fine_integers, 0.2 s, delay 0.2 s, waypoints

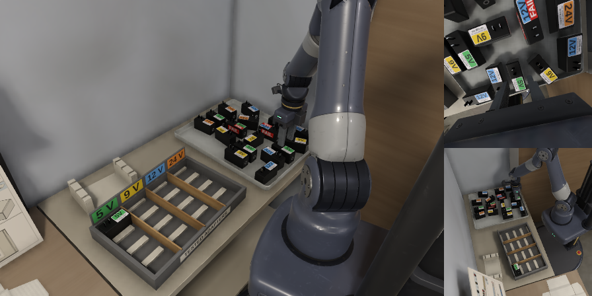R 246 -327 79, 0 0 -100, -31 -95 0, 39. Base. Camera 52 535 705, 35 -71 -62, -89 -46 3
24644,-32710,7938,-31010,4859,33,3900,0,0,0

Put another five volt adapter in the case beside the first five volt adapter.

24644,-32710,6938,-31036,4635,31,3900,57,-72,6
